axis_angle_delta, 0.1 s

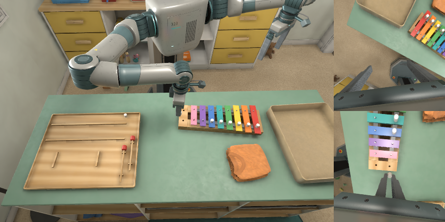R 497 -200 892, -1 -1 -100, 85 -53 0, 15. L 432 333 1026, 1 0 -100, 24 -97 0, 128. Base. Camera 960 -454 1658, -53 22 -82, 40 92 -1

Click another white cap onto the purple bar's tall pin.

right position: 3.2 5.8 0.1; rotation: 0.59 -0.81 0.07 0.5; gripper: 0.9
left position: 0.0 0.0 0.0; rotation: -1.00 0.07 -0.03 0.1
base: 0.0 0.0 0.0
